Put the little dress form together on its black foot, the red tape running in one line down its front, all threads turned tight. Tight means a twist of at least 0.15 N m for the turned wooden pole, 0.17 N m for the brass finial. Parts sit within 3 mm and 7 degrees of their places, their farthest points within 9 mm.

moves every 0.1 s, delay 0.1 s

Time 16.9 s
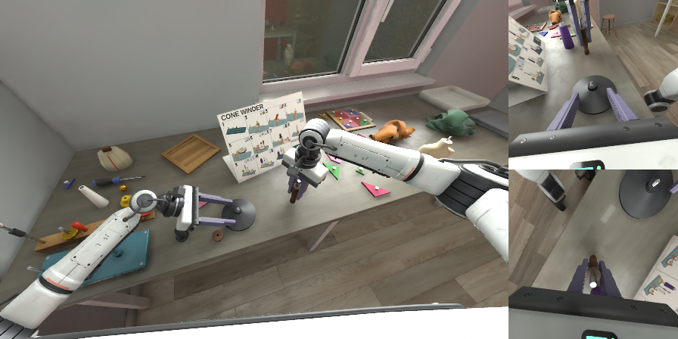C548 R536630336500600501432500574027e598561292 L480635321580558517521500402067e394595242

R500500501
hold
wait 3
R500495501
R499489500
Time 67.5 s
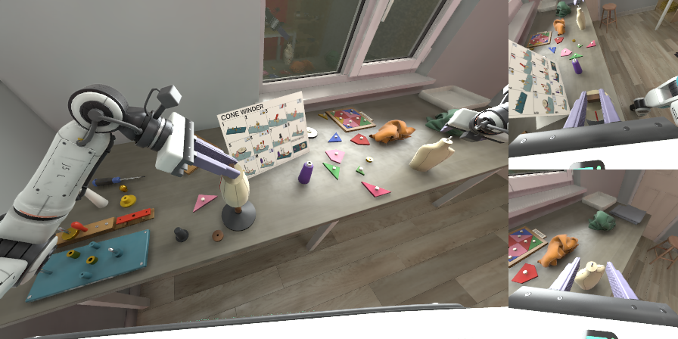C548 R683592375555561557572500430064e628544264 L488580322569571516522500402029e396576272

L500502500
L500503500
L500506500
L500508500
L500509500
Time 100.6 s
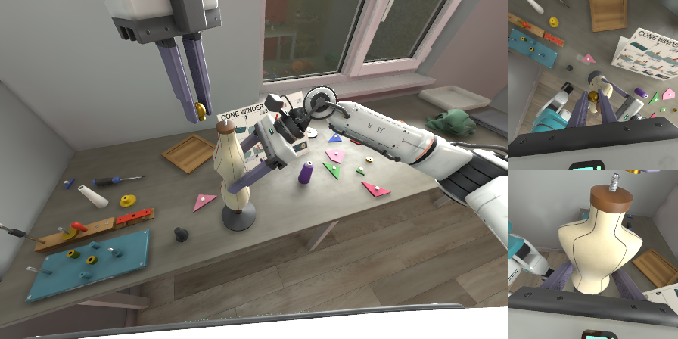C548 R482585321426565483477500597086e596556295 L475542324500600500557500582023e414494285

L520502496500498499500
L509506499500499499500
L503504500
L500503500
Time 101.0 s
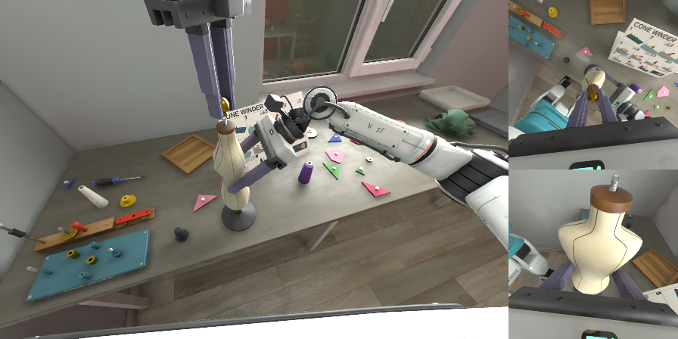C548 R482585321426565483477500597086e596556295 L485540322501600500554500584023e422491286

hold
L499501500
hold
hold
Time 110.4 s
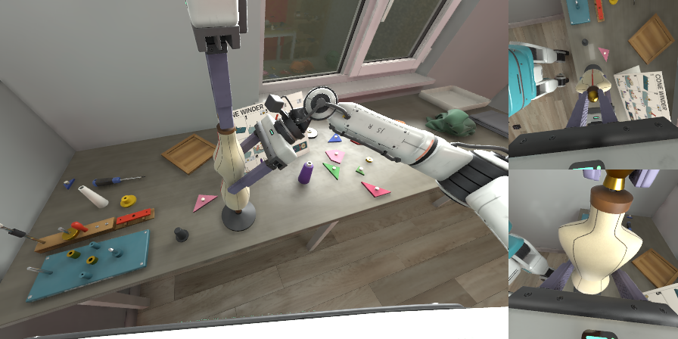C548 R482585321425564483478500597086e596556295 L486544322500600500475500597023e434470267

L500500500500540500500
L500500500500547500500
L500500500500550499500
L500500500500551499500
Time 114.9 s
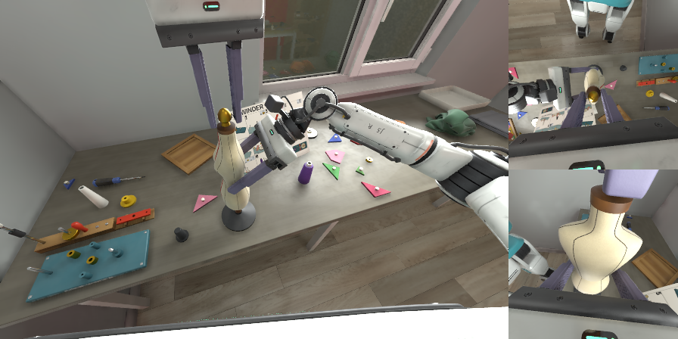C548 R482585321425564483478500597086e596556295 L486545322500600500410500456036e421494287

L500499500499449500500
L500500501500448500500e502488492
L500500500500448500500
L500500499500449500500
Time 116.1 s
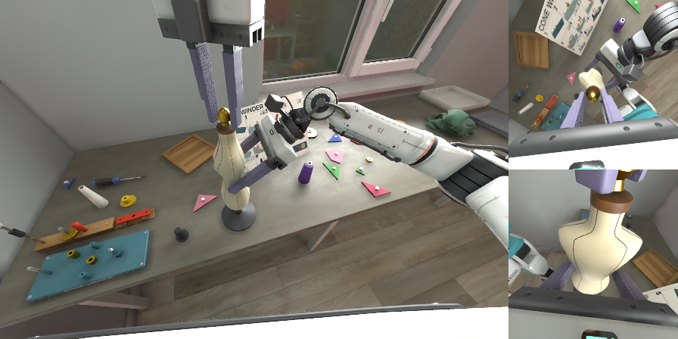C548 R482585321425564483478500597086e596556295 L486545322500600500595500470036e425479276

L500499500500449500500
L500500500500448500500e511488488
L501500500500448500500
L500500500500449500500e506495494
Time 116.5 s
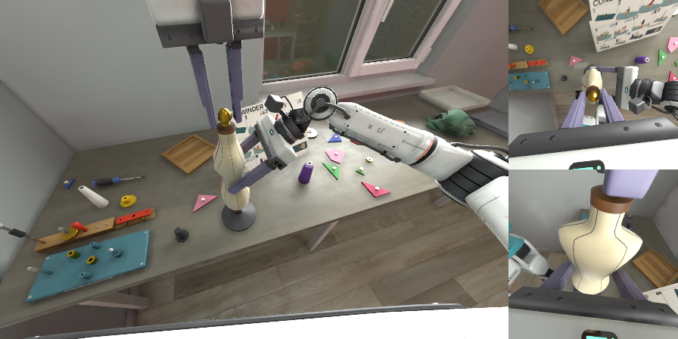C548 R482585321425564483478500597086e596556295 L486545322500600500583500555036e431472270

L500500500500449500500e500500500
L499500500499449500500e498501502
L500500500499448500500e501499499
L501500500500450500500e501499499
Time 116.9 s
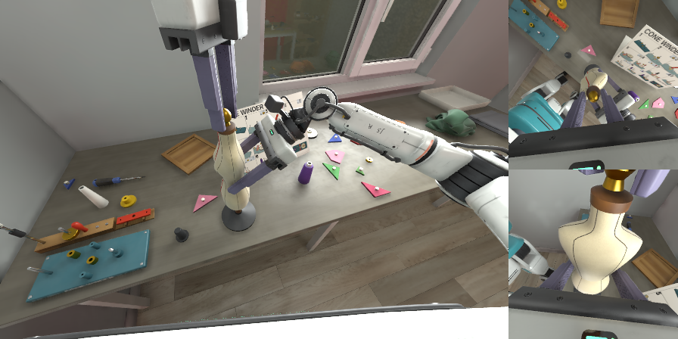C548 R482585321425564483478500597086e596556295 L485545322500600500530500595036e431472270

L500500500500457500500
L499500500500467500500
L500499500500482500500
hold
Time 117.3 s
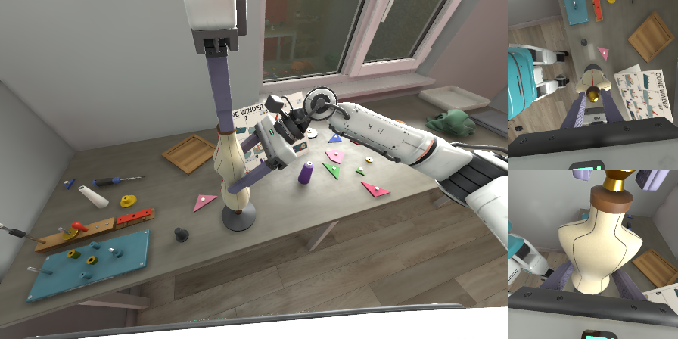C548 R482585321425564483478500597086e596556295 L485545322500600500472500596036e433471268

hold
L500500500500500500463
hold
hold
hold
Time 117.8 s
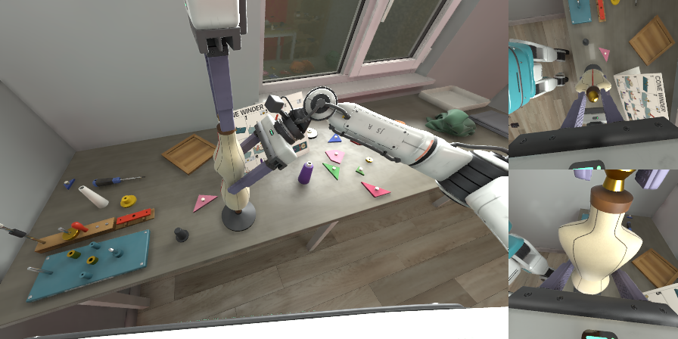C548 R482585321425564483478500597086e596556295 L485545322501600500470500595024e433471268

hold
hold
L501500500500513500500
L501500500500528500500
L500501500500540500500
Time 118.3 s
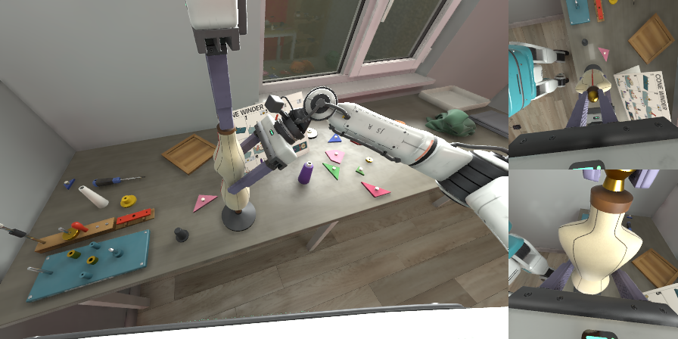C548 R482585321425564483478500597086e596556295 L486545322500600500478500597024e432471269

L500501500500548500500
L500501500500551499500
L500501500500551499500
L500501500500551500500
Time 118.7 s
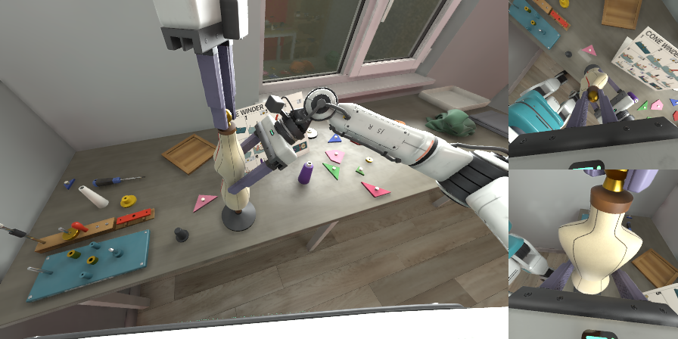C548 R482585321425564483478500597086e596556295 L486545322500600500545500589024e428476274

L500501500501551500500
L500501500501552499500
L500501500500552499500e494511508
L500501501500552499500
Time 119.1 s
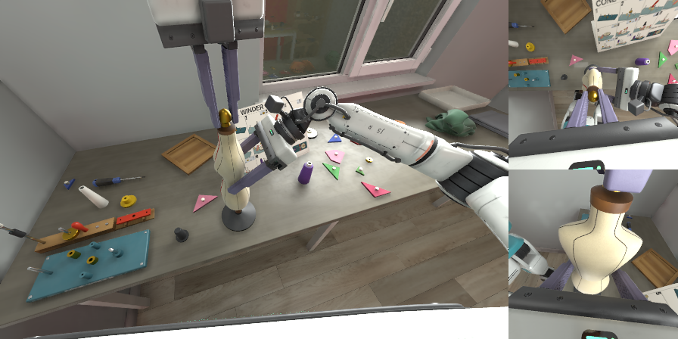C548 R482585321425564483478500597086e596556295 L485545322500600500595500531024e424482279

L501501500500552499500
L501501500500551499500
L501501500500551499500
L500501500500552499500
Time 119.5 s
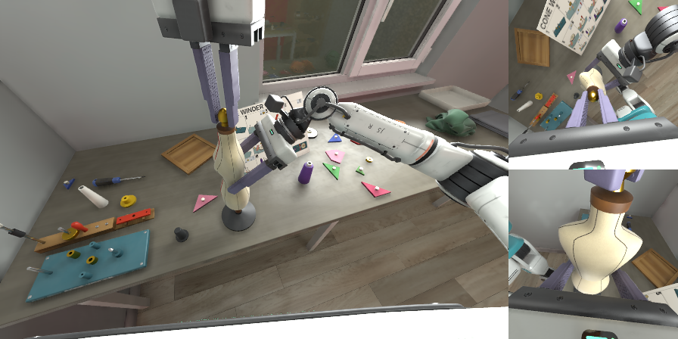C548 R482585321425564483478500597086e596556295 L486544322500600500589500454024e422486283

L500501500500552499500e496510506
L500501500500551499500
L501501500500551499500
L500501500500552500500
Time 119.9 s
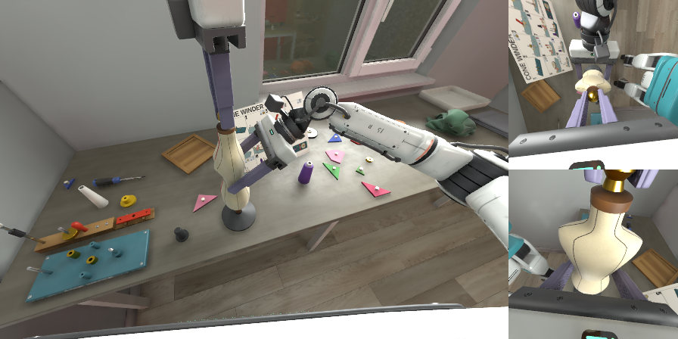C548 R482585321425564483478500597086e596556295 L486544322501600500521500402024e421493287

L500501500500552500500
L500501500500552500500e499508505
L500501500500552500500
L501501500501552500500e499501500
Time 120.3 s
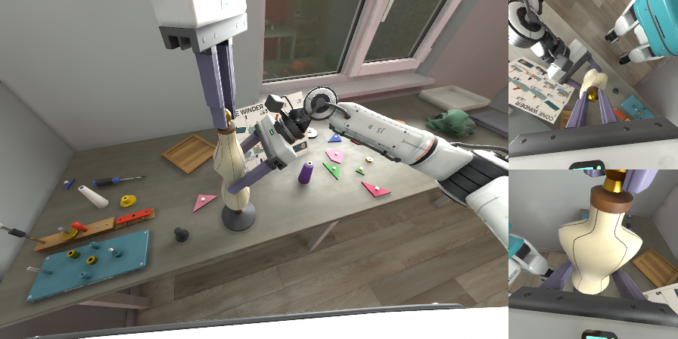C548 R482585321425564483478500597086e596556295 L485545322500600500453500412024e421496289

L501501500501551500500
L501501500501551499500e499502501
L500501501500552499500e499498498
L500501500500552500500
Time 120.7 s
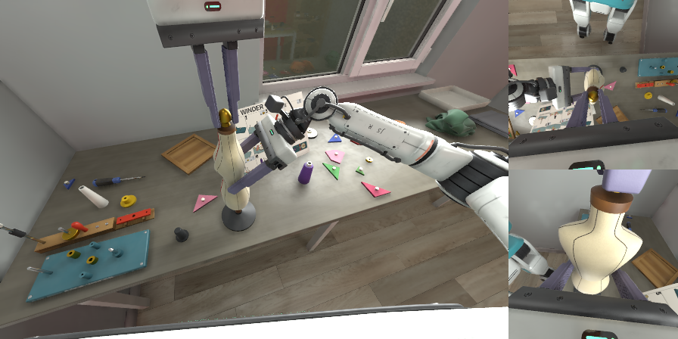C548 R482585321425564483478500597086e596556295 L486545322500600500404500471024e421497289

L501501500501552500500e499499499
L501501500501552499500
L500501500500550499500e499504502
L500501500500543500500
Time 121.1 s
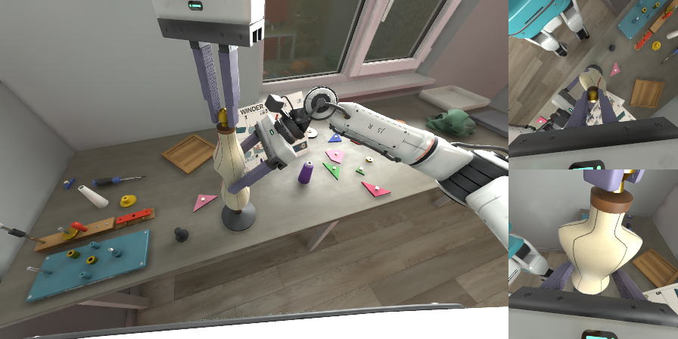C548 R482585321425564483478500597086e596556295 L485545322500600500412500548024e420497289

L501501500500533500512
L501501500500519500500
L500501500
hold
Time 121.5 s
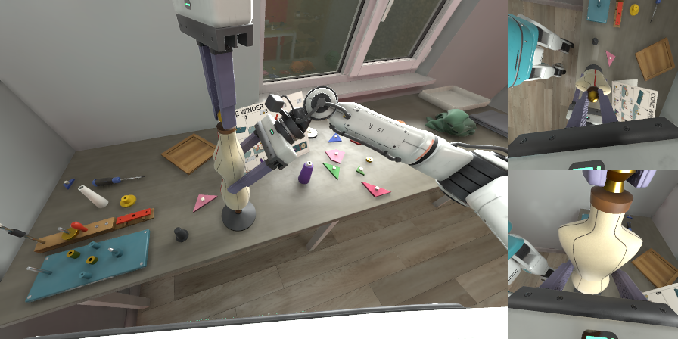C548 R482585321425564483478500597086e596556295 L486544322500600500446500584024e421499290

hold
hold
hold
hold
L500500500500487500500
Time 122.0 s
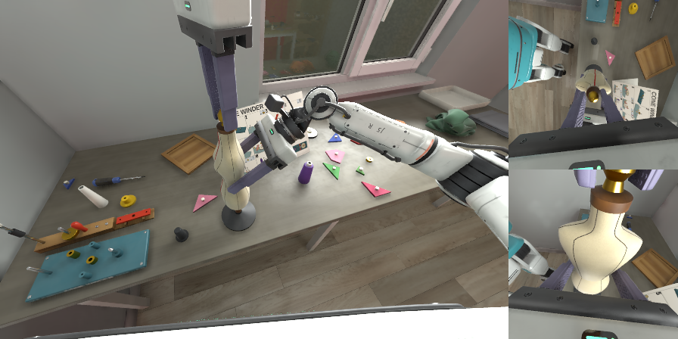C548 R482585321425564483478500597086e596556295 L486545322500600500447500585036e421499290

L500500500500472500500
L500500500500460500500
L500500500500453500500e500489494
L500499500499449500500
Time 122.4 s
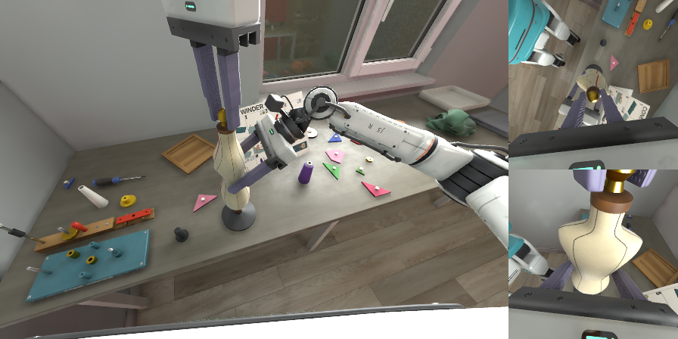C548 R482585321425564483478500597086e596556295 L486545322500600500419500559036e420498290

L500499500499448500500
L501500500500449500500
L501500500500449500500e500488493
L500500500500448500500
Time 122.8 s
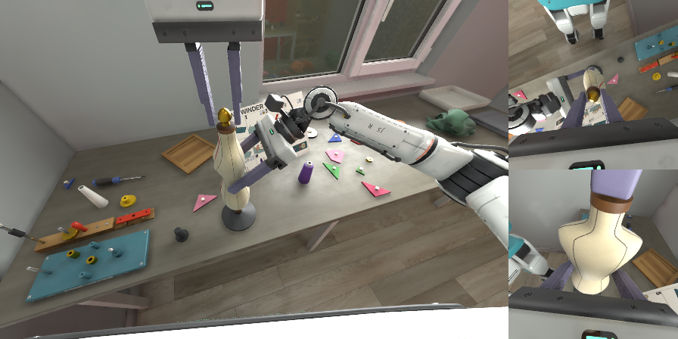C548 R482585321425564483478500597086e596556295 L486545322500600500403500475036e421492286

L500500500500448500500
L500500500500448500500e502489492
L500500500500448500500
L500500500500449499500e503488491
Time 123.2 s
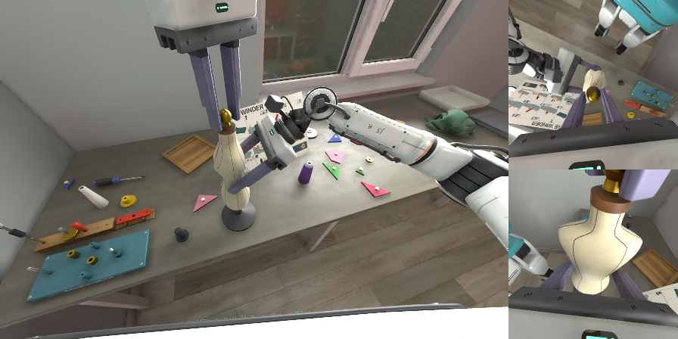C548 R482585321425564483478500597086e596556295 L486545322500600500442500419036e422488284

L500500500500449499500
L500499500499448500500
L500500500499448500500e506487491
L500500500500449500500
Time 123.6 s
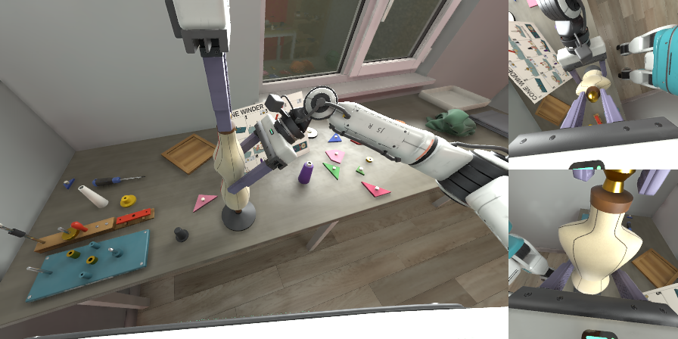C548 R482585321425564483478500597086e596556295 L486545322501600499527499404036e424482279

L500500499500449500500
L500500500500448500500
L500500500500448500500e510487488
L500500500500449500500
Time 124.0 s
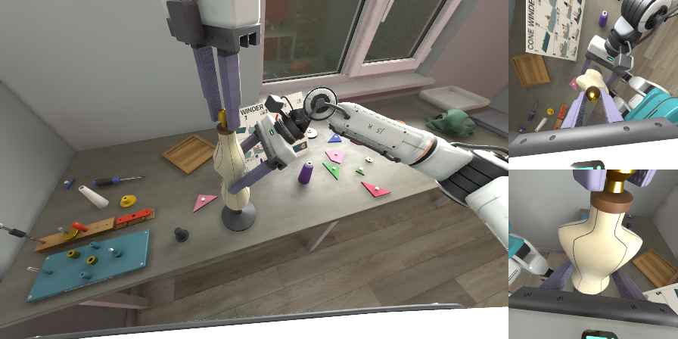C548 R482585321425564483478500597086e596556295 L486545322501600500582499443036e426478276

L500499500500449500500
L501500500499449500500
L500500500499448500500e507494494
L500500500500448500500e503497497
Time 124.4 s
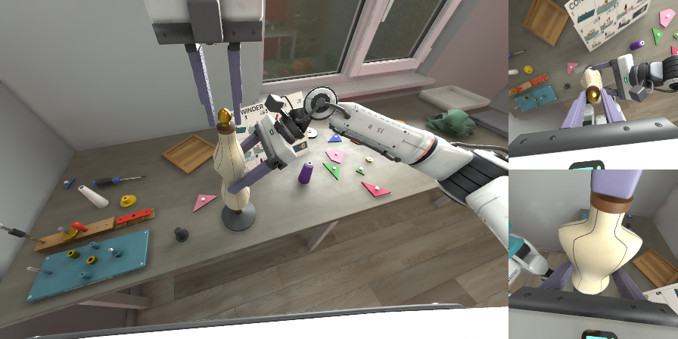C548 R482585321425564483478500597086e596556295 L486545322501600500598499518036e430473271

L500500500500449500500e501498498
L500500500500449500500e501499499
L500500500500448500500e500501501
L500500500499448500500e499501502
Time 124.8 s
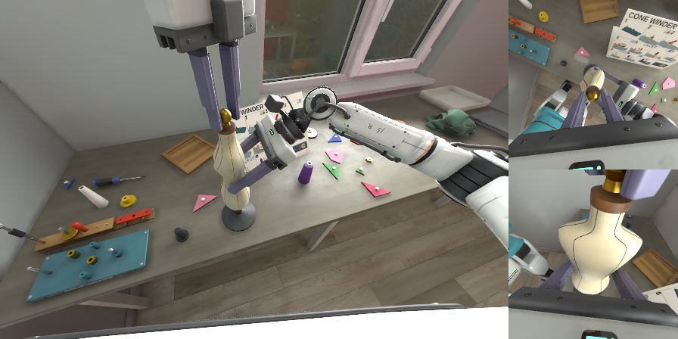C548 R482585321425564483478500597086e596556295 L486545322501600500556499583036e431472270

L500500500499450500500e502499499
L500500500499457500500
L500500500500467500500
L500499500500482500500
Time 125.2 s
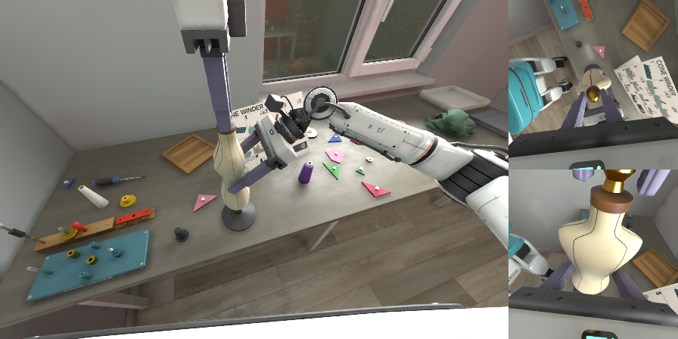C548 R482585321425564483478500597086e596556295 L486545322501600500480500598036e433471268

hold
hold
L500500500500500500464
hold
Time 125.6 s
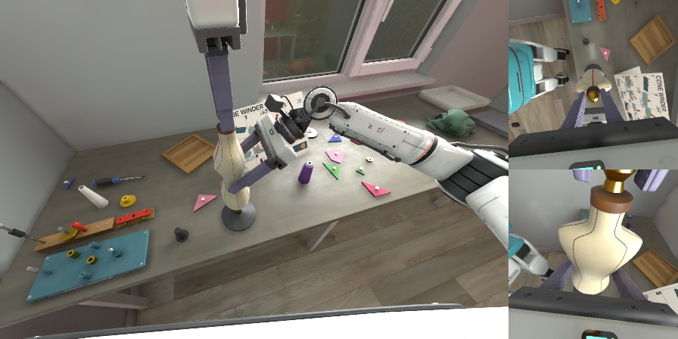C548 R482585321425564483478500597086e596556295 L486545322501600500470501595036e433470268

hold
hold
hold
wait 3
L500500500500513500500
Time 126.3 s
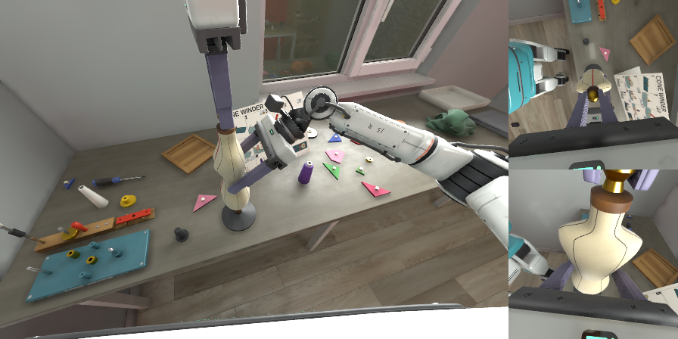C548 R482585321425564483478500597086e596556295 L486545322501600500470500595023e433470268

L500500500500528500500
L500500500500540500500
L500500500501548500500
L500500500501551500500
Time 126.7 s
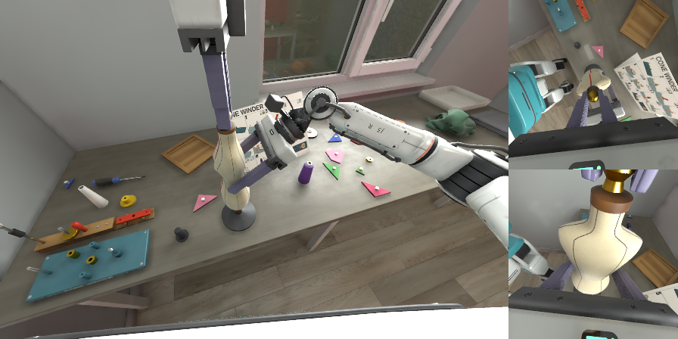C548 R482585321425564483478500597086e596556295 L486545322501600499507500600023e430473271

L500500500501551500500
L500500501501551500500
L500500500500552499500e492510509
L500500500500552499500
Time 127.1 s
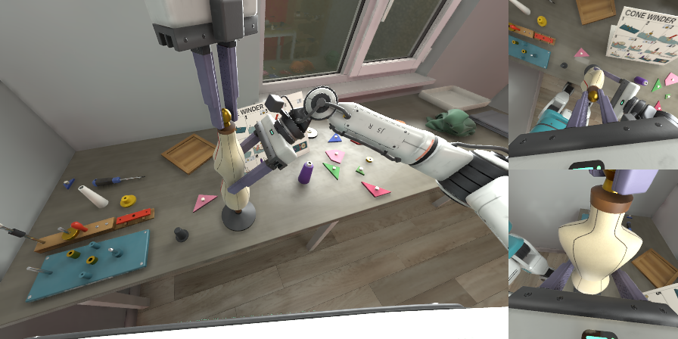C548 R482585321425564483478500597086e596556295 L485545322500600500576500565023e426478276

L501500500501551499500
L501500500500551499500
L501500500500552499500
L501500500500552499500
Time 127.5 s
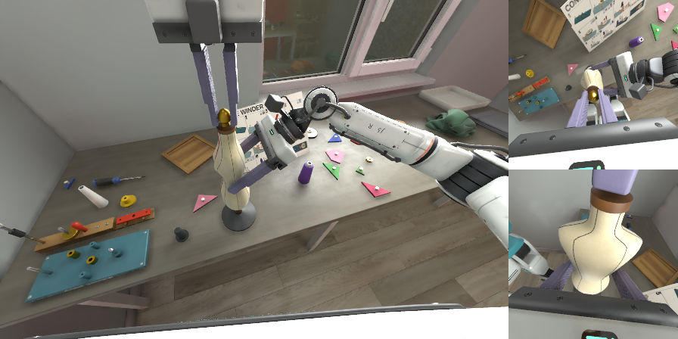C548 R482585321425564483478500597086e596556295 L485545322500600500600500492023e423483280

L501501500500551499500e495510507
L501501500500551499500
L500501500500552499500
L500501500500552499500
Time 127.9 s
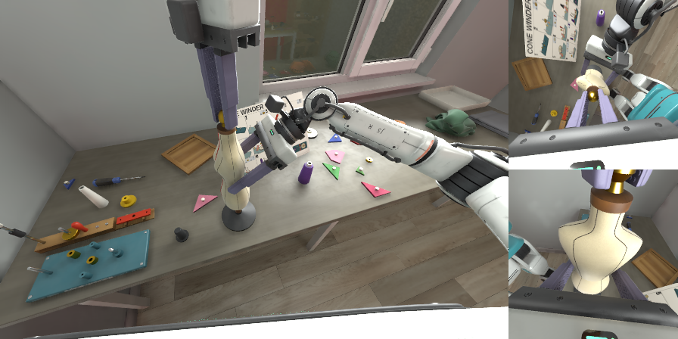C548 R482585321425564483478500597086e596556295 L486545322500600500565500424023e422488284

L500501500500552500500
L501501500500552500500e499509505
L501501500500551500500
L500501500500551500500
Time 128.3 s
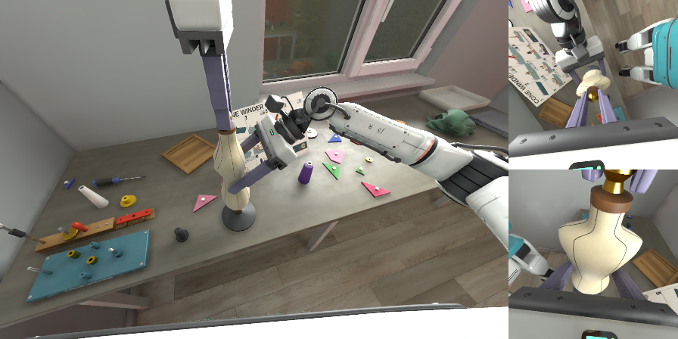C548 R482585321425564483478500597086e596556295 L485545322501600500490500400023e420493287

L500501500500552500500
L500501500500552500500e500507504
L501501500501552500500e499499499
L501501500501552500500
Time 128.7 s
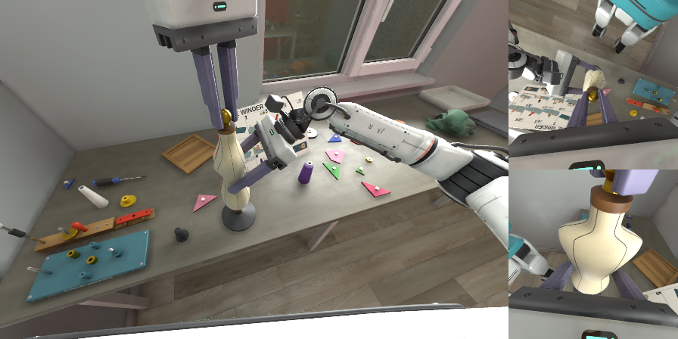C548 R482585321425564483478500597086e596556295 L485545322500600500417500445023e421497289

L501501500500552499500e499499499
L500501500500552499500
L500501500500551499500e499504502
L501501500500551499500
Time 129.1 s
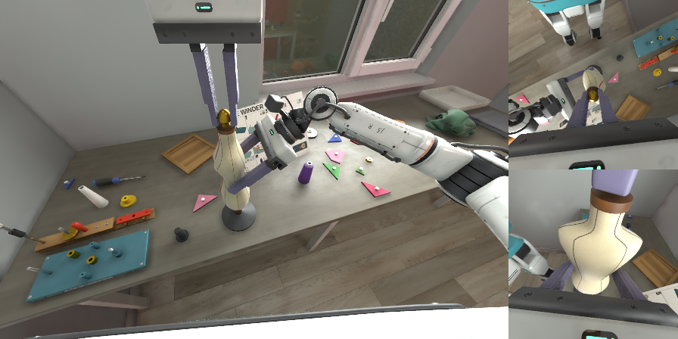C548 R482585321425564483478500597086e596556295 L485545322500600500402500521023e421498290

L501501500500550499500
L501501500501544499500
L500501500500533499513
L500501500500518500500
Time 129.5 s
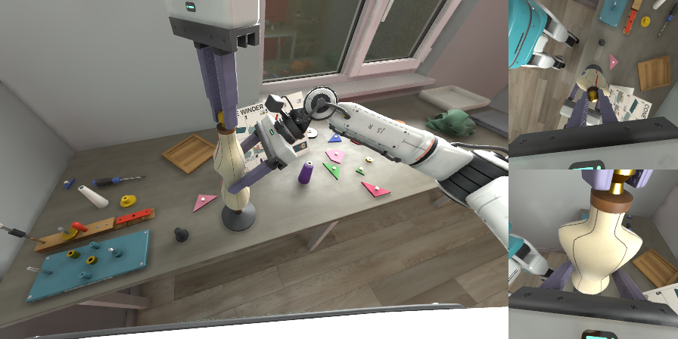C548 R482585321425564483478500597086e596556295 L486545322501600500438500579023e421502292

L500501500500506500500
hold
hold
hold
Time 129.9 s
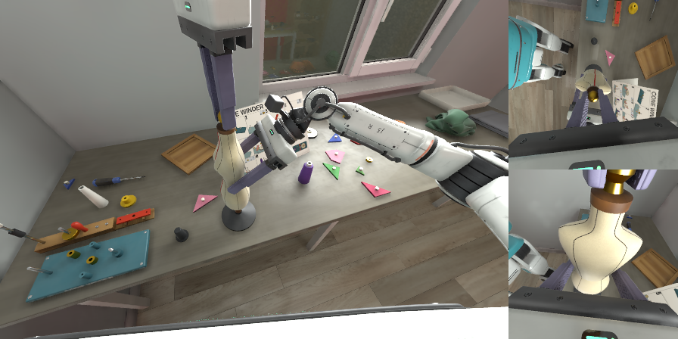C548 R482585321425564483478500597086e596556295 L486545322501600500447500585023e421502292

hold
hold
hold
hold
L500500500500488500500
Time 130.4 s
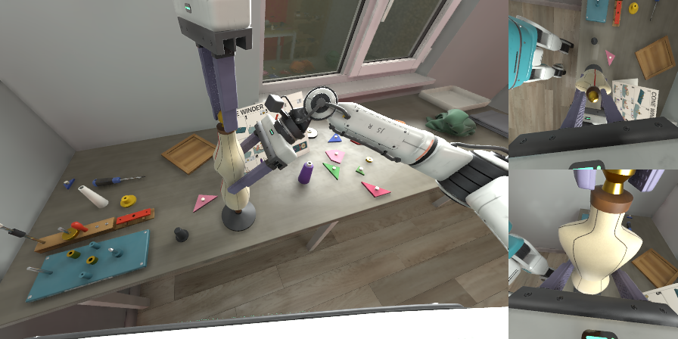C548 R482585321425564483478500597086e596556295 L486545322501600500446500584036e421502292

L500500500500474500500e499493496
L500499500500463500500
L500499500500456500500
L501500500499452500500
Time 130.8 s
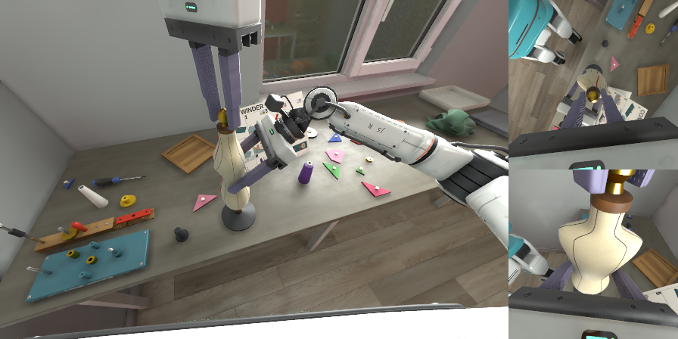C548 R482585321425564483478500597086e596556295 L485545322500600500416500554036e420500290

L500500500499451500500
L500500500500452500500e499489494
L500500500500452500500
L500499499500452500500
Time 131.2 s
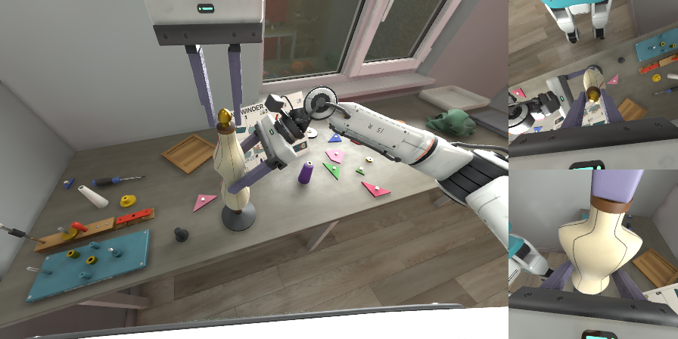C548 R482585321425564483478500597086e596556295 L486545322500600500404500474036e420495288

L500500500500452500500
L500500500500452500500e501489493
L500500500500451500500
L500500500499451500500
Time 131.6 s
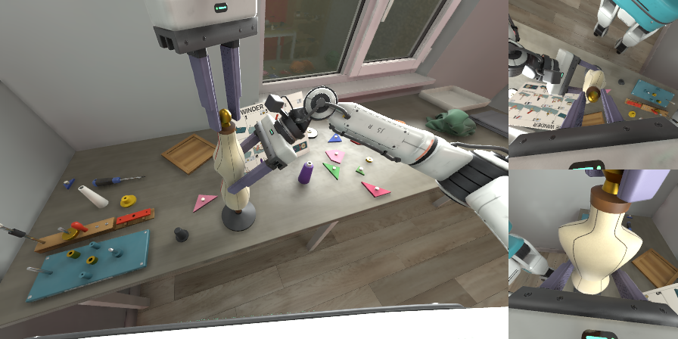C548 R482585321425564483478500597086e596556295 L485545322500600500439500421036e421492286

L501500500499452499500e502489493
L500500500500452500500
L500500500500452500500
L500500500500452500500
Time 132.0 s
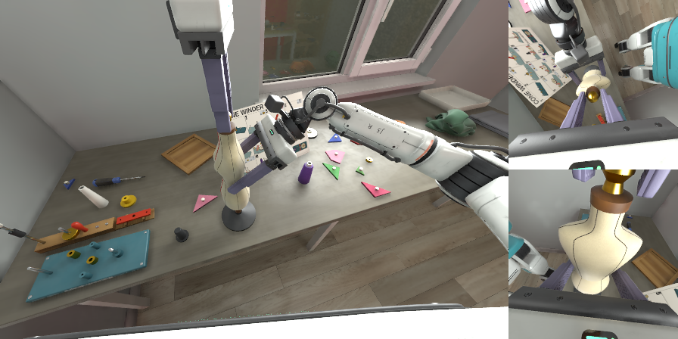C548 R482585321425564483478500597086e596556295 L486545322500600500509500400036e422487283

L500499500500452500500e504487490
L500500500500452500500
L500500500500453500500
L500500500500460500500
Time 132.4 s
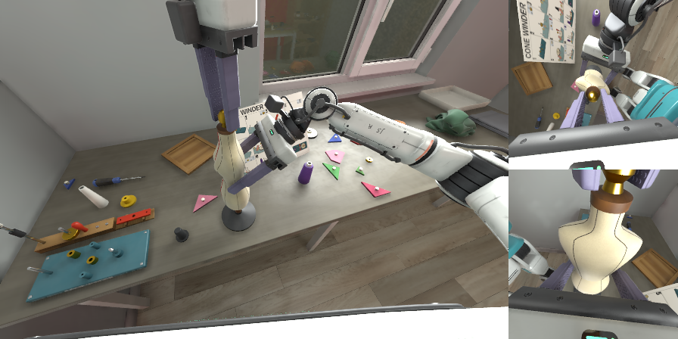C548 R482585321425564483478500597086e596556295 L486545322501600500579499439036e424481278

L500500500500469500500
L500500500500483500500
L500500500500495500500
hold
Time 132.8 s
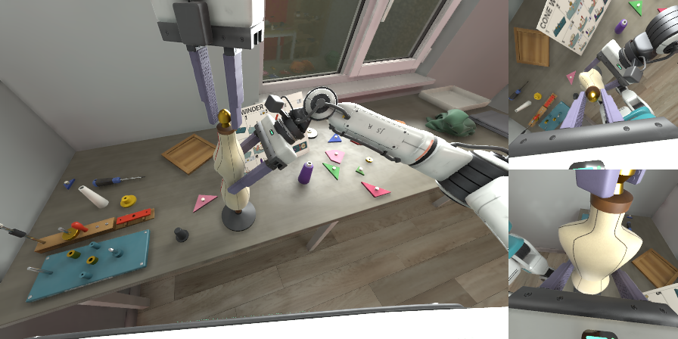C548 R482585321425564483478500597086e596556295 L486545322501600500593499464036e425479277

L500500500500500500463
hold
hold
hold
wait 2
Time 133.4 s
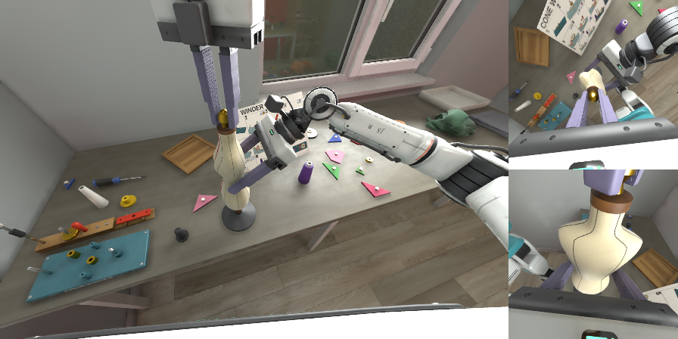C548 R482585321425564483478500597086e596556295 L486545322501600500594499465024e425479277

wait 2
L500500500500513500504e500501500
L500500500500527500500
L500500500500539500500
L500500500500546500500
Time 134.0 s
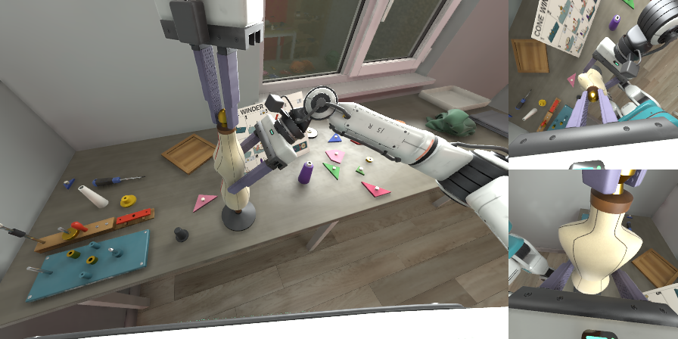C548 R482585321425564483478500597086e596556295 L486545322501600500585500447023e424480278

L500500500500549500500
L500500500500551500500e496510508
L500500500500551500500
L500500500501550499500
